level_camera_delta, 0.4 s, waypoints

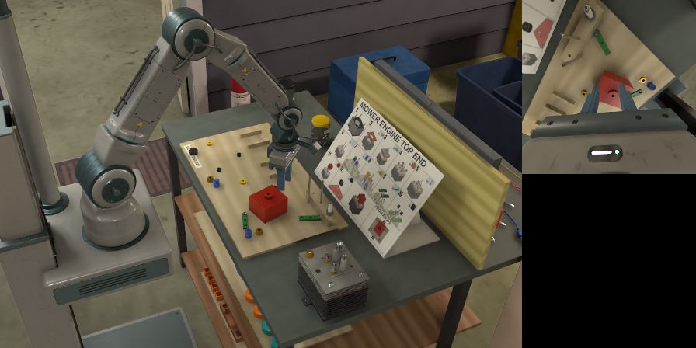R 64 1082 1327, 0 100 -1, -40 0 -92, 34. Base. Camera 1926, 0 62 78, 100 0 0

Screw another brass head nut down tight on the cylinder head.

R486522565501418500500 B500500500
